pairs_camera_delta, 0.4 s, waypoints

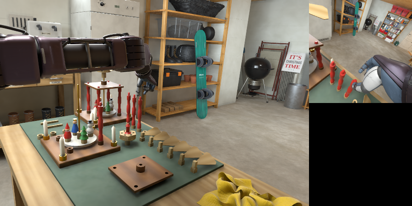R -56 -45 1021, -31 83 46, 65 -17 74, 18, tips 12 18 105, 13 61 106, 5 37 62, -8 34 56, -18 33 50. Base. Camera 422, 6 -96 -26

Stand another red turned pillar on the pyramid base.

position x=-1 y=+23 z=+6 rotation rx=+0.0 ry=-0.5 rz=-0.1 grip=-1 thumb thumb_x=+0 thumb_y=+0 thumb_z=+0 index index_x=+0 index_y=+0 index_z=+0 middle middle_x=+0 middle_y=+0 middle_z=-1 ring ring_x=+0 ring_y=+0 ring_z=+0 little little_x=+1 little_y=+0 little_z=-2 | base forward=+0 left=+0 turn_left=+0.0
